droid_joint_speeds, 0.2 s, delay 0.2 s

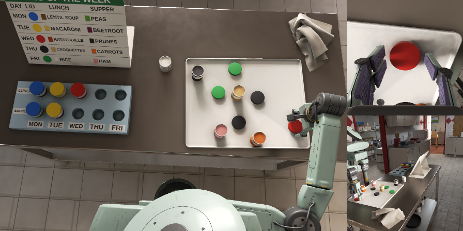R joints 102 99 -81 93 -81 99 -106, 530 -439 29, 0 0 -100, -99 -14 0, 66. Torso joints 618. Base. Camera 236 6 1129, 27 2 -96, 6 -100 -1

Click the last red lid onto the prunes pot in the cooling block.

[0.00, 0.00, 0.00, 0.00, 0.00, 0.00, 0.00, 0.45, 0.000, 0.000, 0.000, 0.00]
